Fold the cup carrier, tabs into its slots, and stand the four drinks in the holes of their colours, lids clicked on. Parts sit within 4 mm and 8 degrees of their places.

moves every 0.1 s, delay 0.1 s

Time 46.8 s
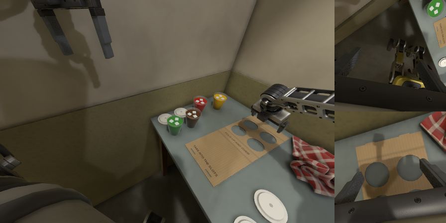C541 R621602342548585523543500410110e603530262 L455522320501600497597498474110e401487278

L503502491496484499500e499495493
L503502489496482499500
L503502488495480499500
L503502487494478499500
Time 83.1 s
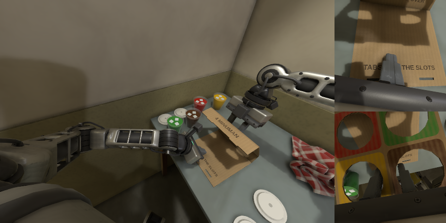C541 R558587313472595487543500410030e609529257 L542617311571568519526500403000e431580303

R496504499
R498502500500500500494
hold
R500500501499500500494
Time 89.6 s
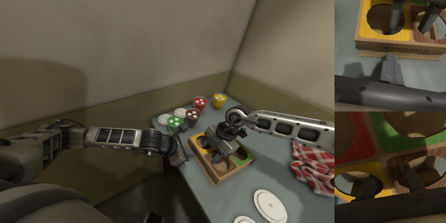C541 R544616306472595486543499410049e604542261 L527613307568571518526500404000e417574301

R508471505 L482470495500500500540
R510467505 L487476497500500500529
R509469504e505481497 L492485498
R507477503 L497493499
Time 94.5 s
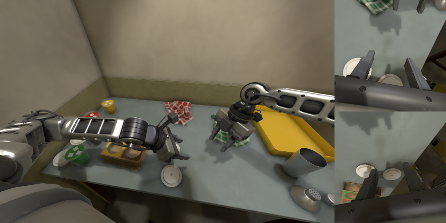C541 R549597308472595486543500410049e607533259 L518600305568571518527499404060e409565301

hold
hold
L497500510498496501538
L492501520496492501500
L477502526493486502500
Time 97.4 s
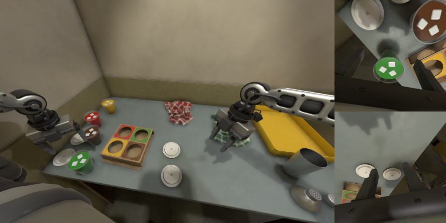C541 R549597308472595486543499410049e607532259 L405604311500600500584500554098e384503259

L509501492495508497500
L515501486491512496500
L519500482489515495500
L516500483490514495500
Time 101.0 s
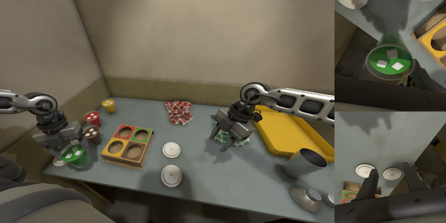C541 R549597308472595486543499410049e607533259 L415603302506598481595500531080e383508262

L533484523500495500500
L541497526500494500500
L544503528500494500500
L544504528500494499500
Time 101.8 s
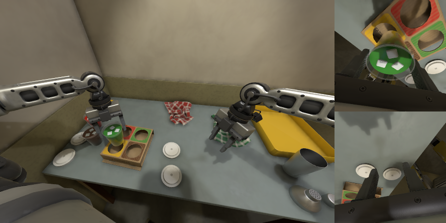C541 R549597308473595486543499410049e607533259 L448599325509598481589501546080e387539286

L543503526501495499500
L540503524500495500500
L530502518500496500500
L519501512
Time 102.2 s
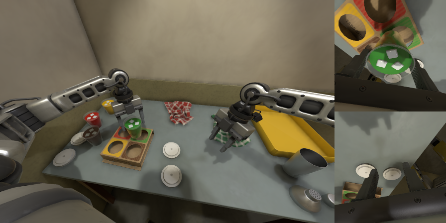C541 R549597308472595486543499410049e607533259 L466601335511598482585501553080e403557300

L508500505501499500500
L503499501
L500499500
hold
hold
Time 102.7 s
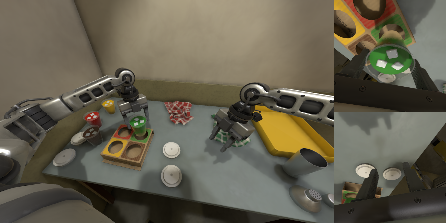C541 R549597308472595486543499410049e607533259 L469601338511598483584500554080e408559303

hold
hold
L499500500
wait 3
L500505500
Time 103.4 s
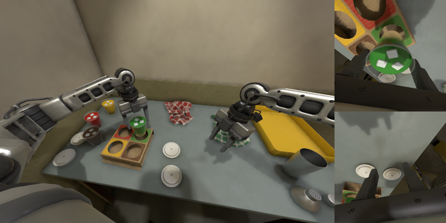C541 R549597308472595486543499410049e607533259 L469601338511598483584500554080e407559303

L501512500
L501521500
L501526500
L500525500
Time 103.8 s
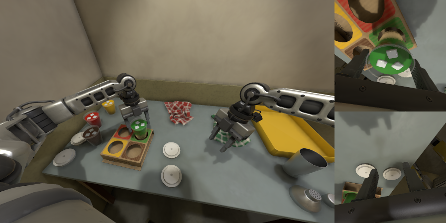C541 R549597308472595486543499410049e607533259 L469608338511598483584500554080e408561302

L500520500
L500514500
L500509500500500500512
L500504500
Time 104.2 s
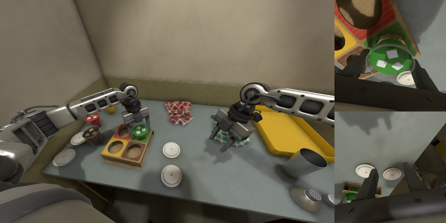C541 R549597308472595486543499410049e607533259 L469616338511598483584500554080e408564301

hold
hold
hold
hold
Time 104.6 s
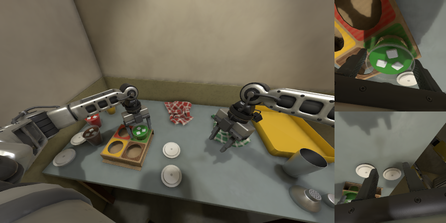C541 R549597308472595486543499410049e607533259 L469617338511598483584500554092e408564301

hold
hold
L499493501
L498484502
L496472504
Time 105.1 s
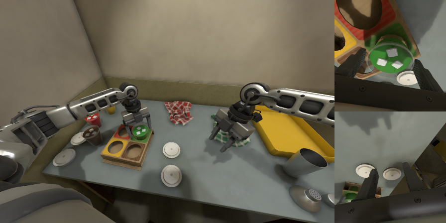C541 R549597308472595486543499410049e607533259 L469615338511598483584500554092e408564301

L491463507500499500506
L478462511501498501500
L464467515502497502500
L453482518503495502500
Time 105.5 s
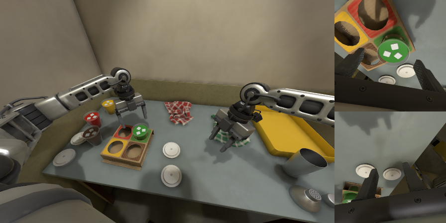C541 R549598308472595486543499410049e607533259 L462600342510598484583500556098e405558302

L447496520503494502500
L444505521503494503500
L444508520504494504500
L444508520504494504500
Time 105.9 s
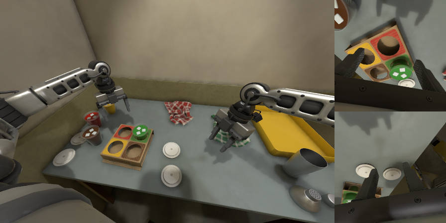C541 R549597308472595486543500410049e607533259 L439598350508599489578501563098e397550296

L444508520504494503500
L444508520504494503500
L444508519504494504500
L448507518503495504500
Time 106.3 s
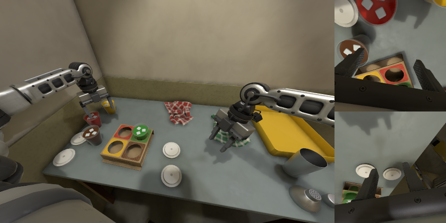C541 R549597308472595486543500410049e607533259 L415602359504600496572500569098e393546292

L453507516503495503500
L467505512503496502500
L480503508
L491501504
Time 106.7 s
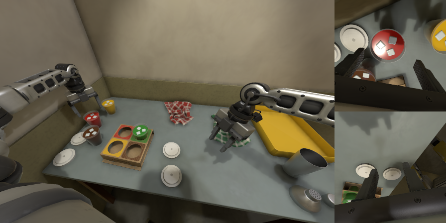C541 R549597308472595486543500410049e607533259 L397604365501600500567500574098e393547293

hold
hold
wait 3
L501500500
hold
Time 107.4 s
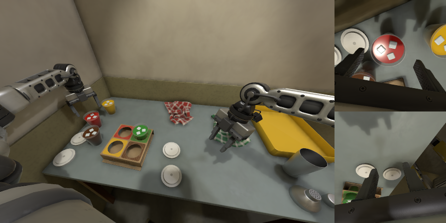C541 R549597308472595486543499410049e607533259 L396605366500600500567500574098e394547294

hold
hold
L500507499
L499514499
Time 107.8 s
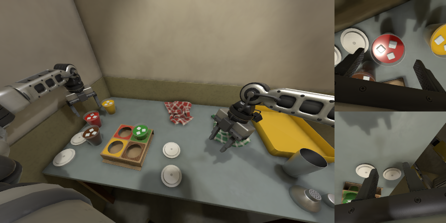C541 R549597308472595486543499410049e607533259 L396605366500600500567500574098e394547294

L498522498
L498525498
L500523499
L500517500
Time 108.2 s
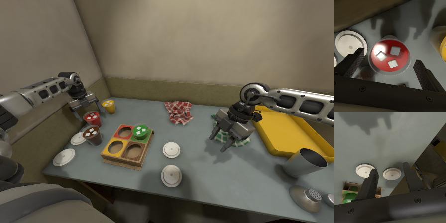C541 R549597308472595486543499410049e607533259 L396614365500600500567500574098e394549293

L500509500
hold
hold
L500500500500500500479
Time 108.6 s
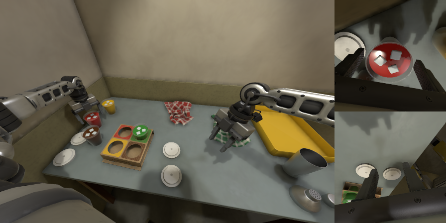C541 R549597308472595486543499410049e607533259 L396618365500600500567500574098e395551294

hold
hold
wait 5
L501492500
L502482499
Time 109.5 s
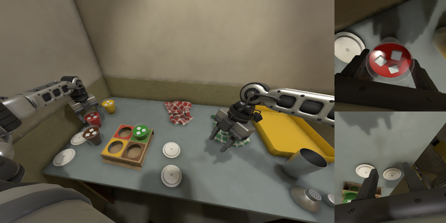C541 R549597308472595486543499410049e607533259 L396618365500600500567500574079e395551294

L508468497500501500497
L517460492500502500500
L531465487500504500500
L542475482500506500500
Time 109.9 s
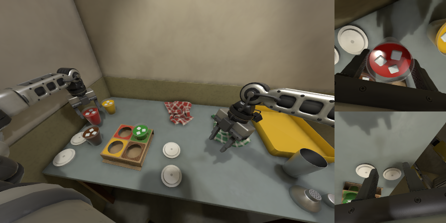C541 R549597308472595486543499410049e607533259 L400606363500600500568500573079e392546292

L549483480500508500500
L550486480500508500500
L551488479500507500500
L551488479500507499500
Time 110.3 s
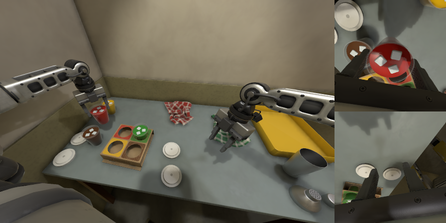C541 R549597308472595486543499410049e607533259 L419598355499600500576500565079e390542289

L550488480500507499500
L547489481500507500500
L536492486500506500500
L523494491499504499500
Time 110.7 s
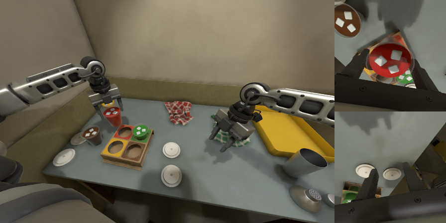C541 R549597308472595486543499410049e607533259 L440593346499600501582500557079e393546292

L511497496
hold
hold
hold
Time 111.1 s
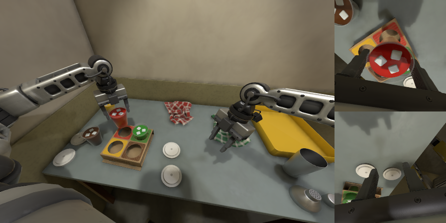C541 R549597308472595486543499410049e607533259 L446591344500600500584500554079e395548295

L500506500
L500514500
L499524499
L499530499
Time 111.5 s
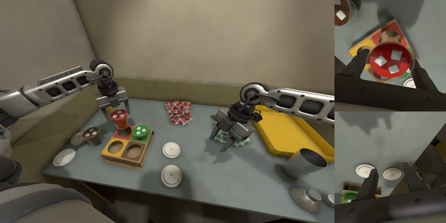C541 R549597308472595486543499410049e607533259 L446596344500600500584500554079e395548294

L500533500
L500533500
L500529500
L500524500
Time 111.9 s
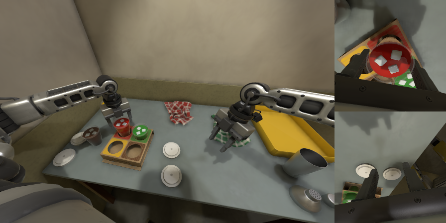C541 R549597308472595486543499410049e607533259 L446610343500600499584500554079e395551293

L500517500
L500511499500500500513
L500504500
L500501500
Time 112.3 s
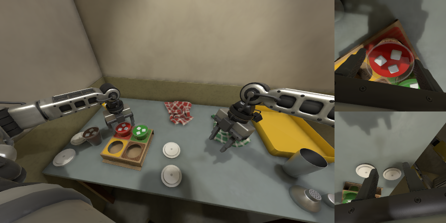C541 R549597308472595486543499410049e607533259 L446617344500600500584500554092e395554293

hold
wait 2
L500493500
L500484500
L498471500
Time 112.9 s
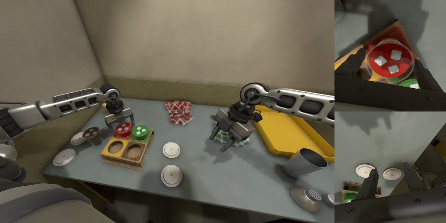C541 R549597308472595486543499410049e607533259 L446616344500600500584500554092e395554293

L493463498499500500506
L476471496497500498500
L459486494494500497500
L448498493493500496500
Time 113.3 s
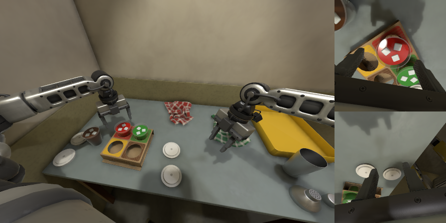C541 R549598308472595486543500410049e606533259 L442603343501600498584500554098e392547291

L445504493493500495500
L447505493493500495500
L452504493493500496500
L465504495495500497500
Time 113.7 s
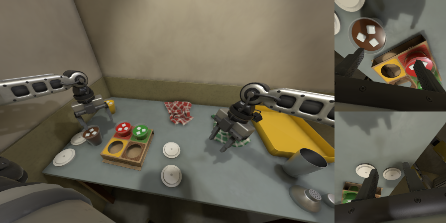C541 R549597308472595486543500410049e607533259 L419604340508599488584500554098e385534283

L479503497
L490501498499500500500
hold
hold
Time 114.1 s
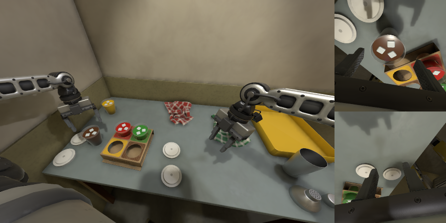C541 R549597308472595486543500410049e607533259 L408605338511598483584500554098e384530281

hold
L501507498
L501514496
L501521495
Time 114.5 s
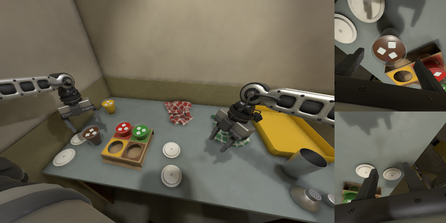C541 R549597308472595486543500410049e607533259 L408607338511598483584500554098e384531281

L502525494
L502523494
L502517496
L501509498
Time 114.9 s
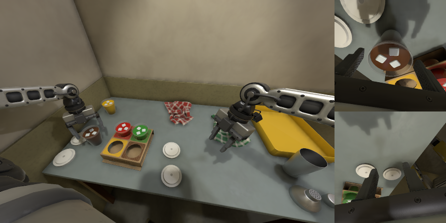C541 R549597308472595486543499410049e607533259 L409616335511598483584500554098e385533281

hold
hold
L500499501500500500479
hold
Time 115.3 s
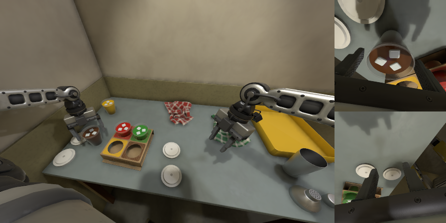C541 R549597308472595486543499410049e607533259 L409618335511598483584500554096e385533282

hold
L500500500
L500500500500500500496
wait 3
L500493501
L499484502
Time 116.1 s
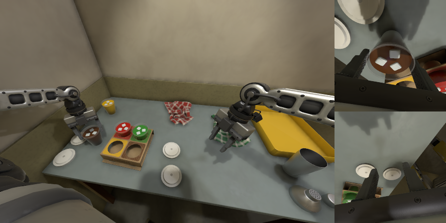C541 R549597308472595486543499410049e607533259 L409617335511598483584500554080e385533282

L501471503
L505461501
L514458497
L525462493
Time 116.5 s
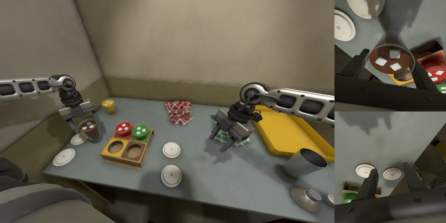C541 R549597308472595486543499410049e607533259 L411604336511598483584500554080e384529280

L536471488
L543480485
L546487483
L547491483
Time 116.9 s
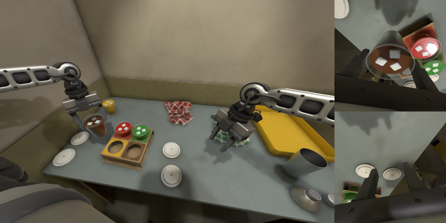C541 R549597308472595486543499410049e607533259 L427593330511598483584500554080e384526279

L547492482
L547491482
L546490483
L545492483e515531522
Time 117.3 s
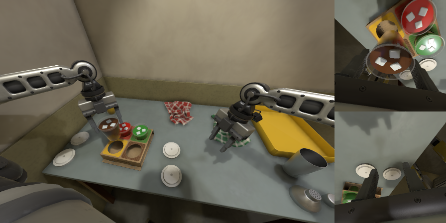C541 R549597308472595486543499410049e607533259 L447589323511598483584500554080e386535284

L542496484e517527522
L536500486
L522506490
L510510494
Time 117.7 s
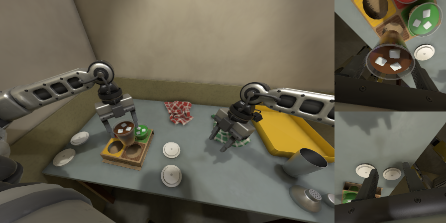C541 R549597308472595486543499410049e607532259 L464588316511598483584500554080e393547293

L502508497
hold
hold
hold
L500506501
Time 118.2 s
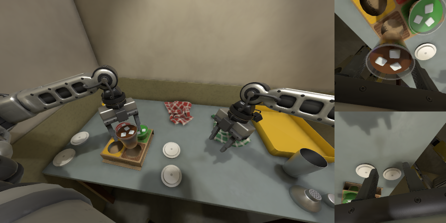C541 R549597308472595486543499410049e607532259 L465591315511598483584500554080e394549294

L500514500
L499524500
L499530500
L500533500
